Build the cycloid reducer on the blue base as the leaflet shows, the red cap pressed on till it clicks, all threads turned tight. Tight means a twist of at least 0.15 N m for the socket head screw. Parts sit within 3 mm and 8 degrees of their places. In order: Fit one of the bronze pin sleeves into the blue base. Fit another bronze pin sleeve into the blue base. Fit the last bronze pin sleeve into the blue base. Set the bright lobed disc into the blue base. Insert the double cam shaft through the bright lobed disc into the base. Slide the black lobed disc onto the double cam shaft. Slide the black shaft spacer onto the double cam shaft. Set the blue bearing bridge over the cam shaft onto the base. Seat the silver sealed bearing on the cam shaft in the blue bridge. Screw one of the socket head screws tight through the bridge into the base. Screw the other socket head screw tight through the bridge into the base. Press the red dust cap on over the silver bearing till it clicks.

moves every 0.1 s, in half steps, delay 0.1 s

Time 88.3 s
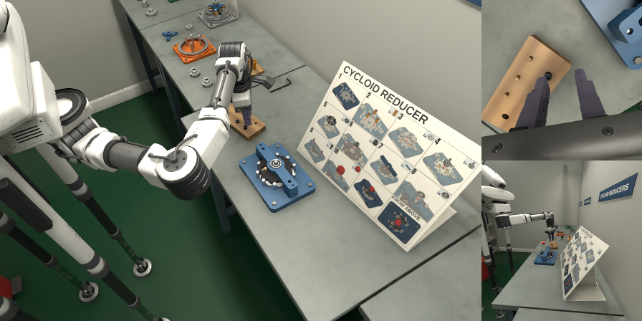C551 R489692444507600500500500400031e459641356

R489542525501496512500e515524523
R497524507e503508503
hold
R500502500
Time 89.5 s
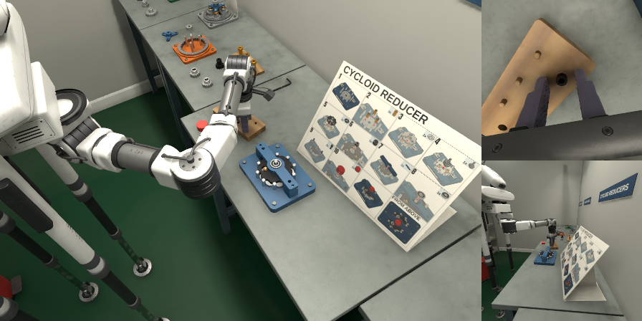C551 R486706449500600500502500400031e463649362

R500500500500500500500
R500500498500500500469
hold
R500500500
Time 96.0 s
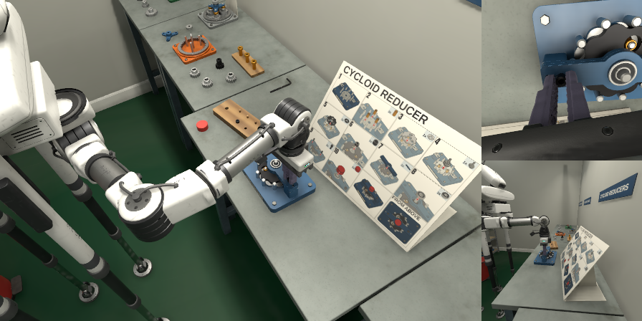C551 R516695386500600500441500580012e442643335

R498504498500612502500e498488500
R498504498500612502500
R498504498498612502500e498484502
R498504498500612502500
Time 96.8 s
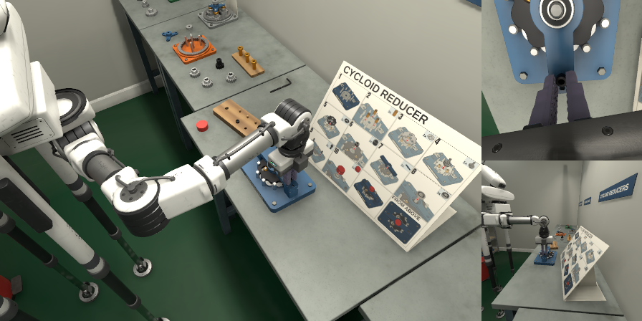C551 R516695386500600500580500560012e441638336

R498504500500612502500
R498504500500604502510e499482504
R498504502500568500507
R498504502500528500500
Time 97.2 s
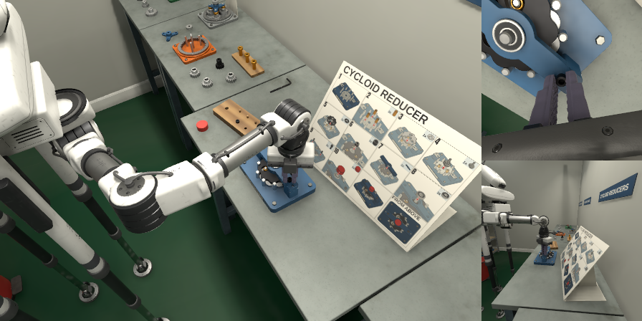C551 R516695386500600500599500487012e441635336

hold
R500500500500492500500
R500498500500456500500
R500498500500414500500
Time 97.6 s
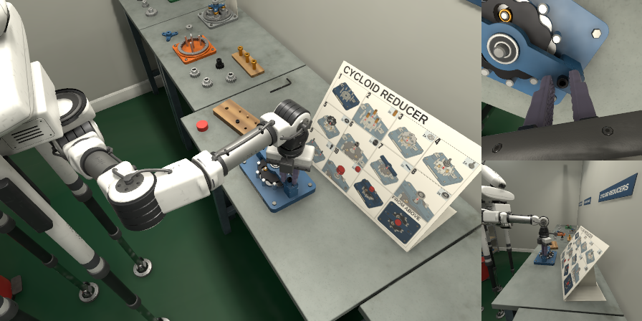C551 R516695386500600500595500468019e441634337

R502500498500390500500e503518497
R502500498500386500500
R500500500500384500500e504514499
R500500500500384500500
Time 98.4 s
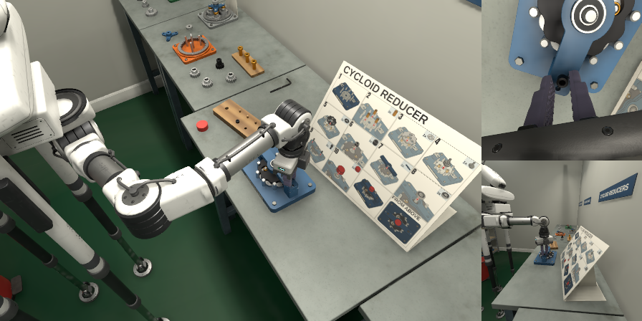C551 R516695386499600500540500592019e442641336

R500500500500384500500e504512501
R500502500500386500500
R500500500500386498500e502508500
R500500502500384500500
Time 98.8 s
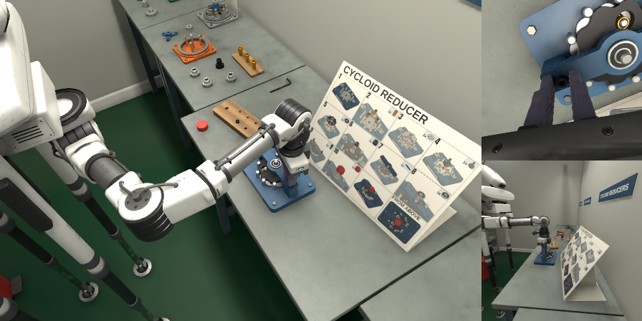C551 R516695386499600500462500592019e442644336

R500500500500384500500e502504502
R500500500500384500500
R500498500500386500500e500504500
R500498500500386500500
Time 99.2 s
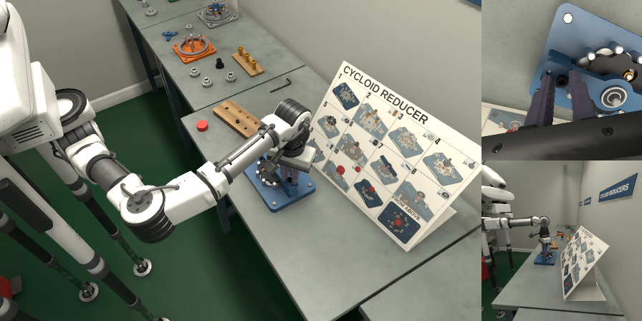C551 R516695386499600500407499536019e443645335

R500500500500386500500e500510498
R500500500500384500500
R498500500500384500500e497506497
R500500500500384500500
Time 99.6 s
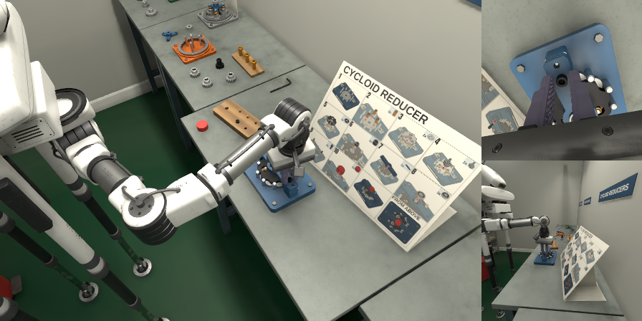C551 R516695386499600500409499458019e443647335

R500500500500386500500e500504500
R500500500500386500481
R500500500502384500500e500502500
R500500500502392500500
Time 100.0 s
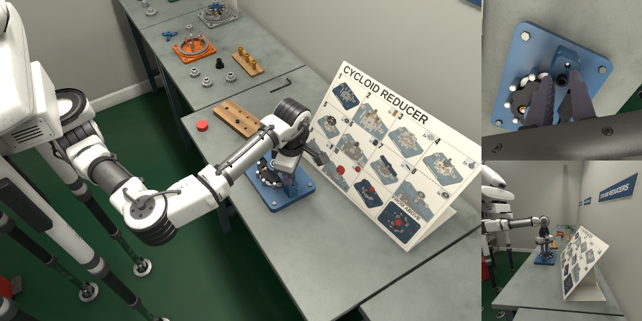C551 R516695386499600500467499406019e443649335

R500500498500430500500
R500500500500470500500
hold
hold
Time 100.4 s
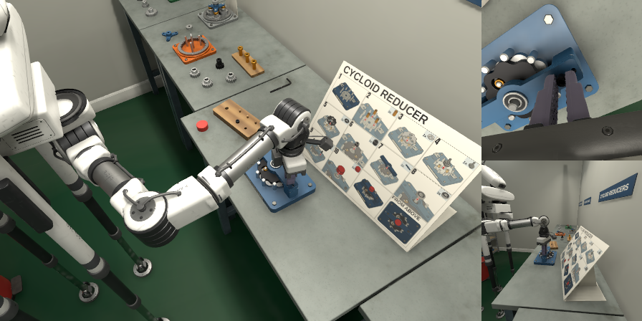C551 R516695386499600500518500402011e443650335

hold
hold
R500500500500546500500
R500500500500590500500e498492498
R500500500500614500500
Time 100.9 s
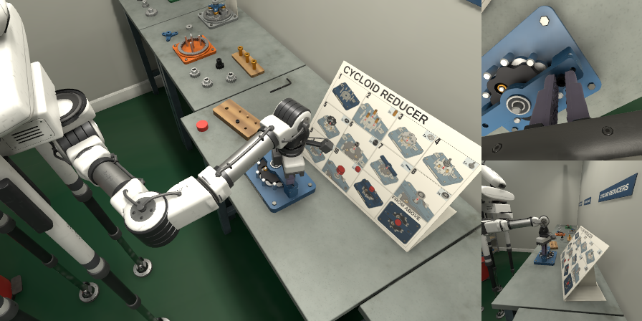C551 R516695386499600500499500400010e443650335

R500500500500614500500e498492498
R500500500500616500500
R500500500500616500500e498486500
R500500500500616500500
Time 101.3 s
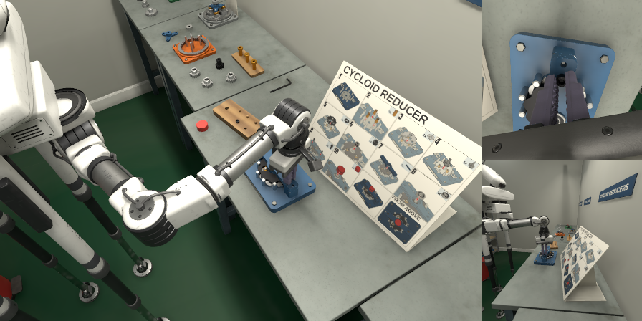C551 R516695386500600500427500431010e443648335

R500500500500614500500
R500500500500614500500e500494500
R500500500500616500500e498484500
R500500498500616500500
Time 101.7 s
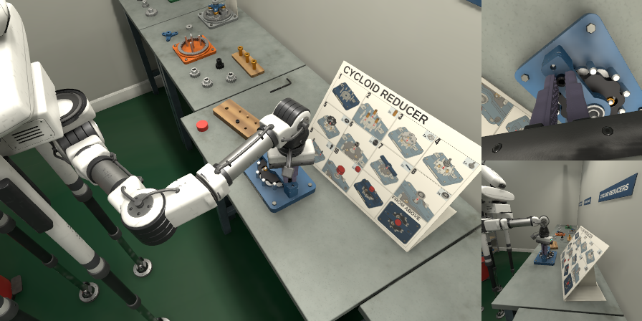C551 R516695386500600500400500504010e443647335

R500500498500616500500e498488500
R498500498500616500500
R498500498500616500500e498486500
R498500500500614502500
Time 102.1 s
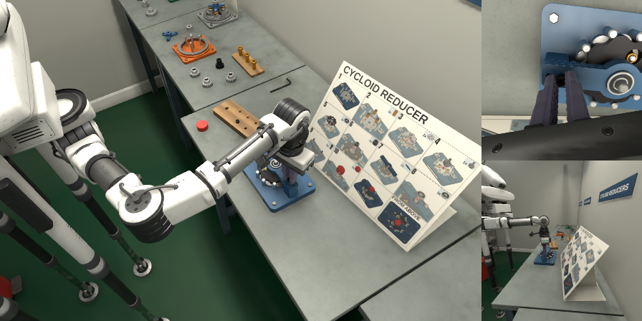C551 R516695386500600500435501576010e442644335

R498500500500614502500e500490502
R498500500500616500500e498488500
R498500500500616500500
R498500500500616502500e498484502
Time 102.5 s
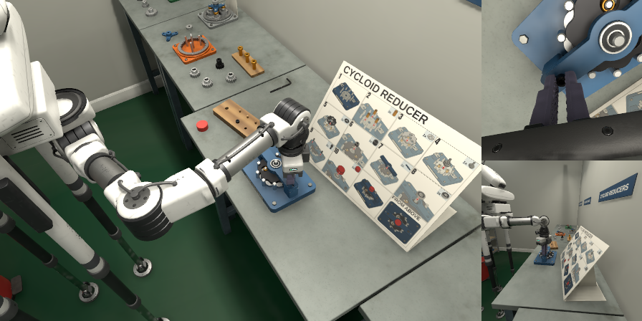C551 R516695386500600499509501600010e442642335

R498500500500614502500
R498500500500614500500e496484501
R498500500500616500500
R498500500500616500500e497480503
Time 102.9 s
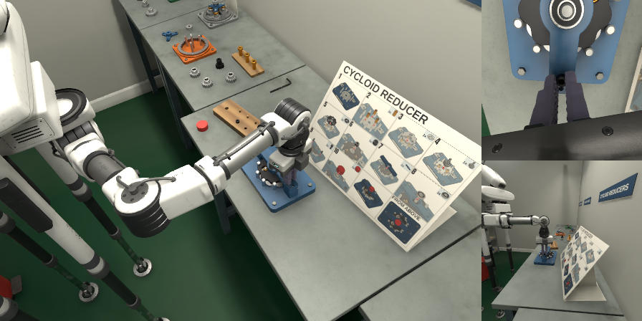C551 R516695386500600499578501563010e442639336

R498500500500616500500
R498500500500614500500e497480503
R498500500500608500510
R498500502500570500509
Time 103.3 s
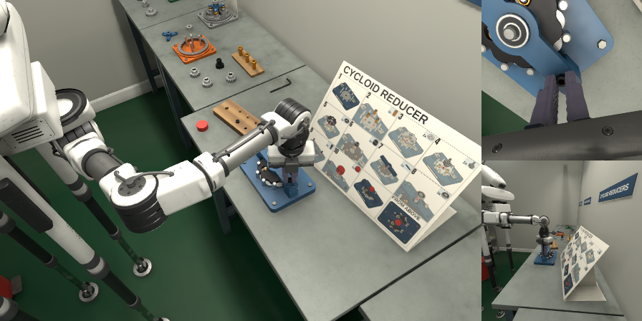C551 R516695386499600500599501487010e441636336

R498500502500530500500
hold
R500500500
hold
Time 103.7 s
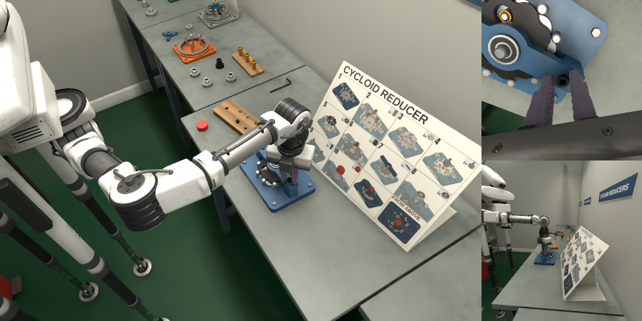C551 R515695386499600500594501465019e441635337

R502500500500492500500
R500500500500454500500e500500500
R500500500500414500500
R500500500500390500500
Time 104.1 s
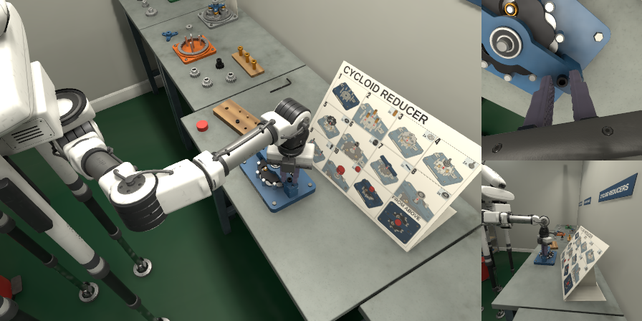C551 R516695386499600499599501485019e441635337

R500500500500386500500e501518496
R500502500500384500500
R500500500500384500500e502514498
R500500500500384502500
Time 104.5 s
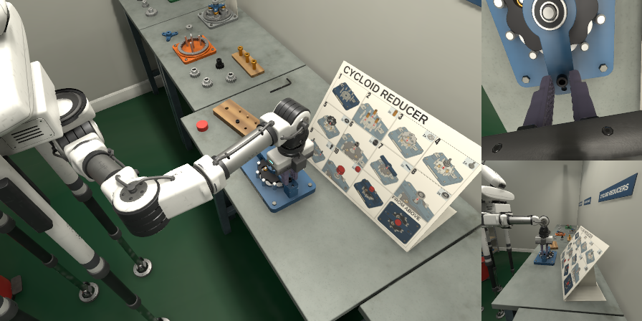C551 R516695386500600499585500552019e441638336

R500500500500386500500e502510500
R500500500500386500500
R500500500500384500500e502510500
R500500500500384500500
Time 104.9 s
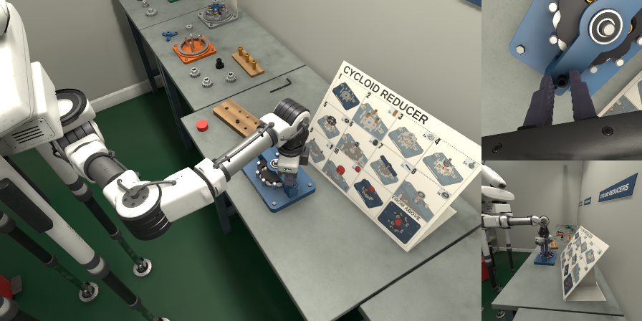C551 R516695386500600500512500599019e442641335

R500500500500386500500e502510500
R500500500500386500500
R500500500500384500500e502510500
R500502500500384500500
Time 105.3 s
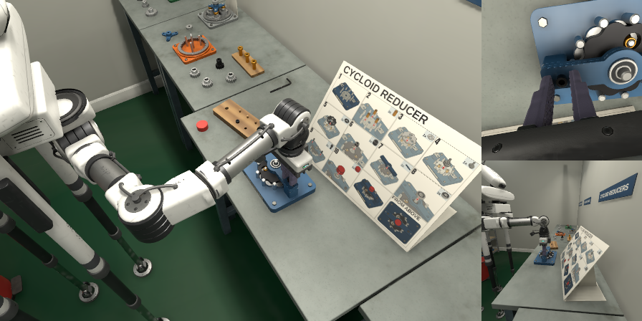C551 R516695386500600500437500577019e442644335

R500500500500384500500e502504502
R500500500500386500500
R500498500500386498500
R500500500500384498500e502510500
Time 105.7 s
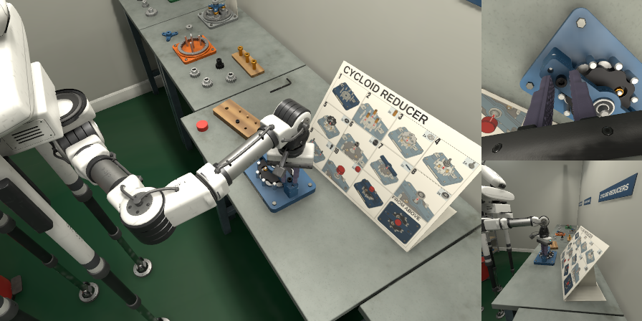C551 R516695386499600500402499518019e442646335

R500502500500384500500
R500500500500386500500e502502502
R500500500500386500500
R500500500500384500500e500504500
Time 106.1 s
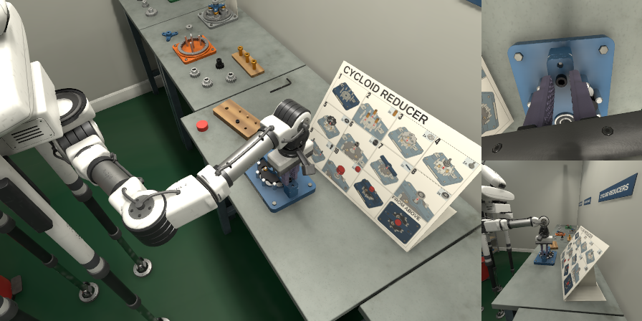C551 R516695386500600500425500434019e443648335

R500500500500384500481
R500500500500384500500e502504502
R500500500500392500500
R500500500500430500500
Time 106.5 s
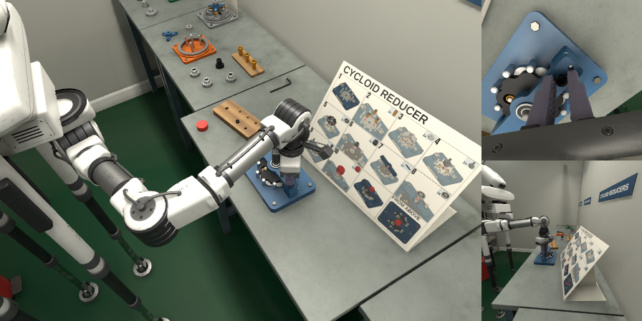C551 R516695386499600500496500400012e443649335

hold
R500500500500496500500
hold
hold
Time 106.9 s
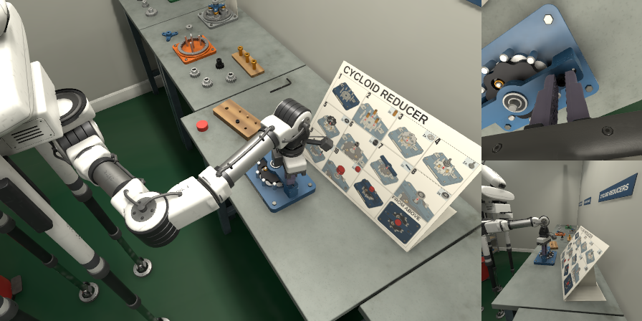C551 R516695386499600500517500402010e443650335

hold
R500500500500544500500e498494498
R500500500500588500500
R500500500500614500500e495492497
R500500500500614500500
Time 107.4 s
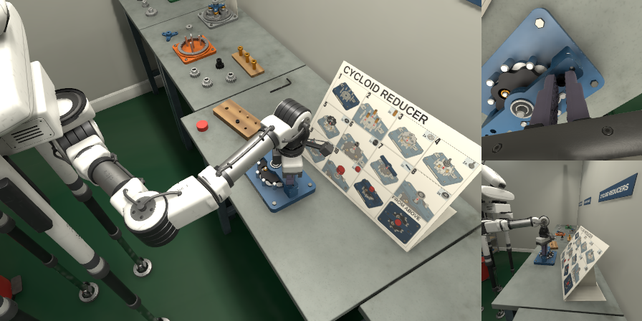C551 R516695386499600500489500401010e443649335

R500500500500614500500e498492498
R500500500500616500500
R500500500500616500500e498486500
R500500500500616500500
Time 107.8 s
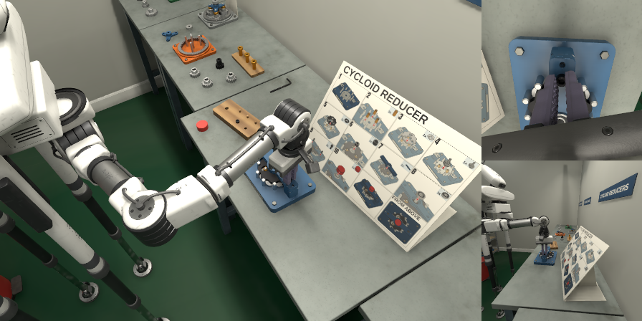C551 R516695386500600501421500439010e443648335

R500500500500614500500
R500500500500614500500e500492500
R500500498500614500500
R500500498500616500500e498484500
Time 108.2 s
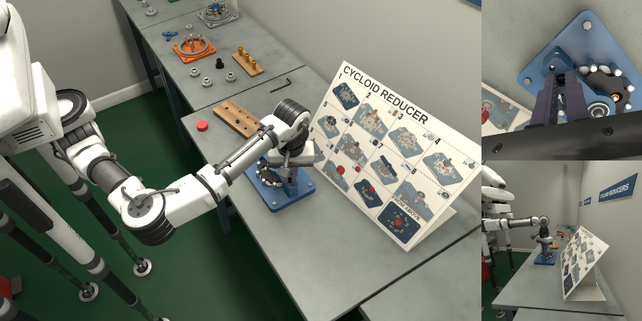C551 R516695386500600500401500515010e442647335

R498500498500616502500
R498500500500616502500e498488500
R498500500500614502500
R498500500500614500500e498486500
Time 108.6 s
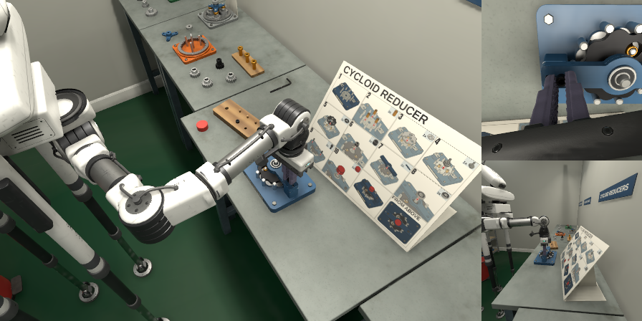C551 R516695386500600500443500582010e442644335

R498500500500616500500
R498500500500616502500e498484502
R498500500500614502500
R498500500500614502500e498484502
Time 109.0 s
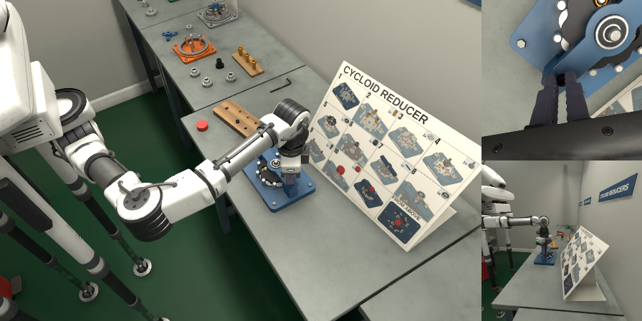C551 R516695386500600500519500598010e442642335

R498500500500616500500
R498500500500616500500e498482502
R498500500500614500500
R498500500500614502500e497480503
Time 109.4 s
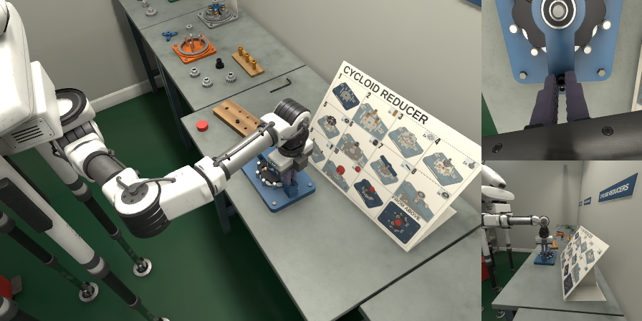C551 R516695386500600500584500554010e442639336

R498500500500616500500
R498500500500608500510e497482503
R498500500500570500509
hold
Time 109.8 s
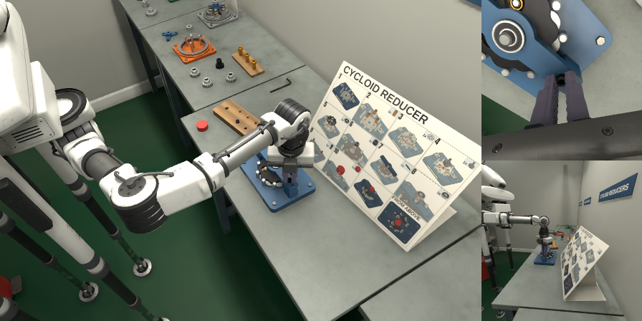C551 R516695386500600500598500479010e441635336

hold
R500500500500500500500
R500500500
R500500502500492500500
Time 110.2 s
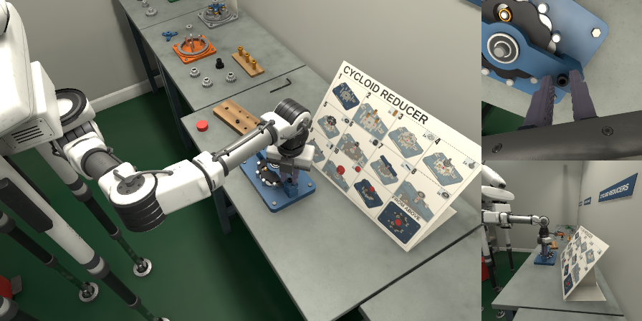C551 R516695386499600500594500466019e441635336

R500500502500454500500
R500500500500414500500e502512498
R500500500500390500500
R500500500500386500500e502514498
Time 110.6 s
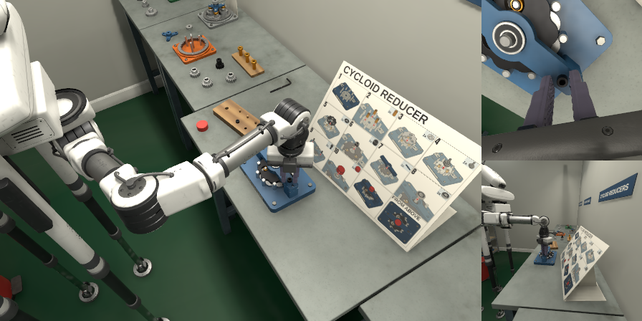C551 R516695386500600500600500495019e441636336

R500500500500386500500
R500500500500386500500e502514498
R500502500500384502500
R500500500498384500500e502510500
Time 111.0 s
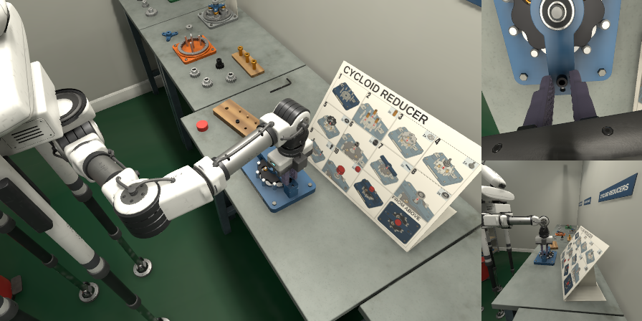C551 R516695386500600500573500568019e442640336

R500500500500384500500
R500500500500384500500e500510498
R500502500500386500500
R502500500500386500500e502510500
